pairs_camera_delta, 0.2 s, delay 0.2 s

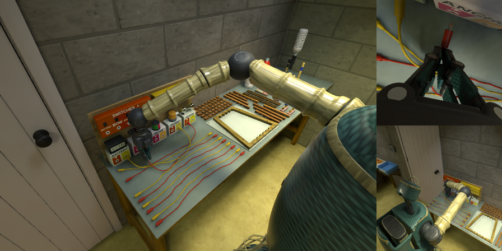R -212 151 956, 1 79 61, 74 -42 53, 5. Camera 762, 1 -78 -63

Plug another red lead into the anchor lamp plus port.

position x=-7 y=-2 z=+2 grip=-5
